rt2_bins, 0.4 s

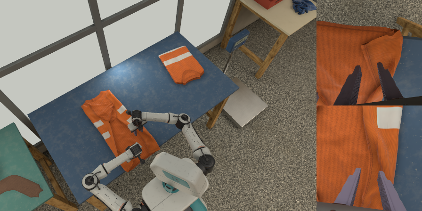R 529 -84 66, 0 0 -100, 2 -100 0, 39. L 431 63 60, 30 9 -95, -28 96 0, 36. Base. Camera -85 249 1684, 38 -31 -87, -59 -80 3

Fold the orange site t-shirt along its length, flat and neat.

0 128 127 107 128 128 128 177 127 130 114 128 128 128 183 128 128 128
